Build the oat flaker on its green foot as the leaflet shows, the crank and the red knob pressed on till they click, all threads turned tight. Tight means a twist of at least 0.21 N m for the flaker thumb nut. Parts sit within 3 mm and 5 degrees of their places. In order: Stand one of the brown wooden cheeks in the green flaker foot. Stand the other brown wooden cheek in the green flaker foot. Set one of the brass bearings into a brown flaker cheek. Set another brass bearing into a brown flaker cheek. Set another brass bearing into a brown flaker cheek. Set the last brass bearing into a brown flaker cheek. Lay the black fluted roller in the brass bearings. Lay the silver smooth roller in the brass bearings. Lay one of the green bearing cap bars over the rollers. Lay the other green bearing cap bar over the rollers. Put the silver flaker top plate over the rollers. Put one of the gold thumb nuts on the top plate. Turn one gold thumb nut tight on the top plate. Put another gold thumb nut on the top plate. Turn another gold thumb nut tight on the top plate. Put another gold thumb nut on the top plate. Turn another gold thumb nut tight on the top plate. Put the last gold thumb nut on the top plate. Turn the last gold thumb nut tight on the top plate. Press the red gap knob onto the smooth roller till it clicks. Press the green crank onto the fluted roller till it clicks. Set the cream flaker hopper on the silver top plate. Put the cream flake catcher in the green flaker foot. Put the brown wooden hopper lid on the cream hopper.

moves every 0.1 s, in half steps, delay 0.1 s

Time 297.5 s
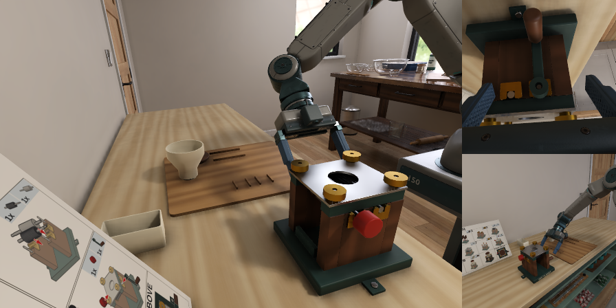C523 R539557361522571433596498529110e597464420

R494448536513516490500
R499438533526530482500
R505440520537544476500
R510446508542552472500
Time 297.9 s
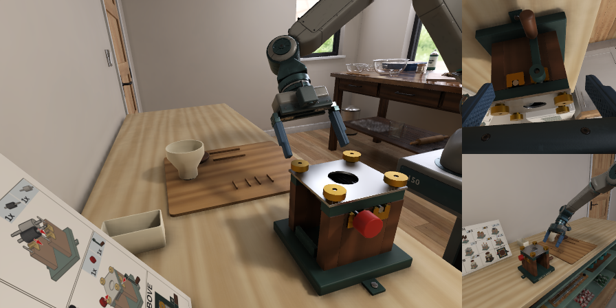C523 R538546368519578440598486513110e606457414

R513452502545558473500
R513452502544562476500
R513452502542564481500
R514452503540566485500
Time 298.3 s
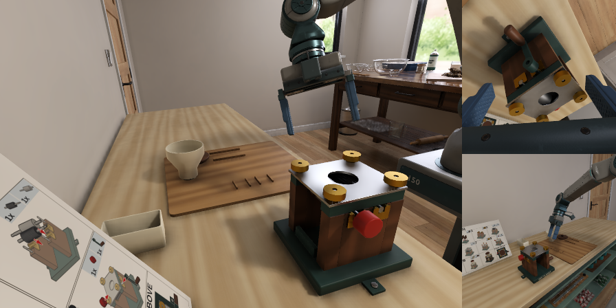C523 R541536369513591460589472465110e617451404

R514450503540568490500
R514450503538568493500
R511450503536568497500
R511454503532564499500
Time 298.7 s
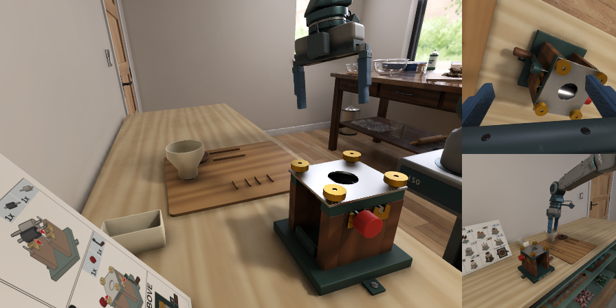C523 R544525369505599484559484421110e626448398

R508464502525550503500
R505476501516534504500
R504488502508518502500
R501496502
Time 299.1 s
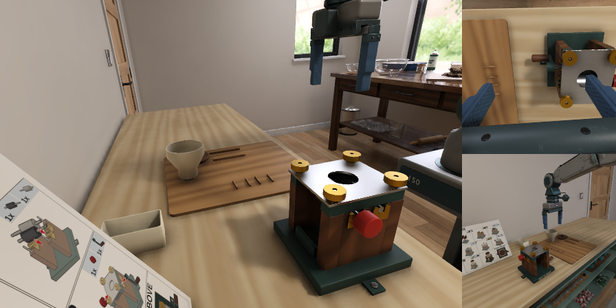C523 R545518370500600500531500405110e629447396

hold
hold
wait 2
B499500498
B497500492
